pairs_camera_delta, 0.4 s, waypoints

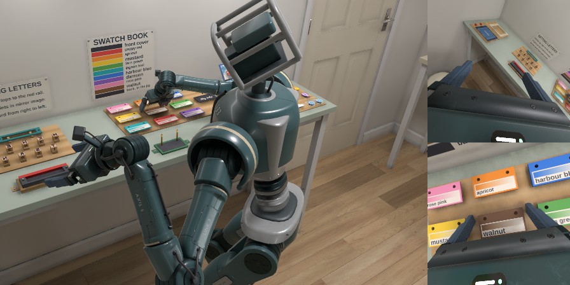R -261 -159 1872, -37 42 83, 81 -28 51, 110. L -351 52 1014, -85 17 50, 29 -64 71, 110. Base. Camera 934, 7 -84 -54

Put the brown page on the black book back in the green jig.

R: position x=+0 y=+0 z=+0 grip=-24 | base forward=+0 left=+0 turn_left=+0.0
